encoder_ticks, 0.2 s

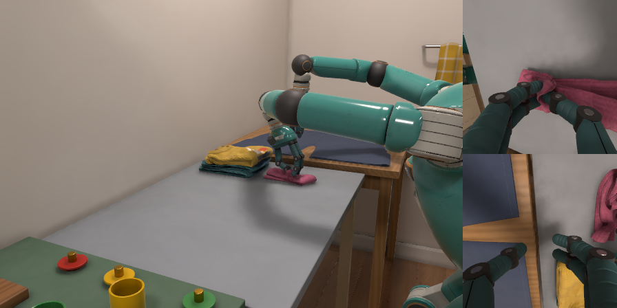R joints 126 64 -77 87 102 -95 -44, 575 -184 128, 1 0 -100, -10 100 0, 34, tips 0 -27 145, 12 25 147, -12 25 147. L joints 125 30 -86 61 -61 99 54, 511 -6 37, -41 4 -91, 91 -6 -41, 0, tips 0 10 145, 12 -3 147, -12 -3 146. Torso joints 327. Base. Camera 16 1133 425, 52 -81 -26, -84 -54 -1
3482,2782,1167,3043,3214,964,1549,34,0,-27,145,12,25,147,-12,25,147,3471,2388,1064,2740,1355,3172,2660,0,0,10,145,12,-3,147,-12,-3,146,327,0,0,2048

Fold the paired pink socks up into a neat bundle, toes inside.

3482,2781,1166,3042,3214,964,1549,34,0,-26,145,12,25,147,-12,25,147,3482,2409,1059,2789,1326,3135,2685,0,0,-18,128,12,21,133,-12,18,133,327,0,0,2048
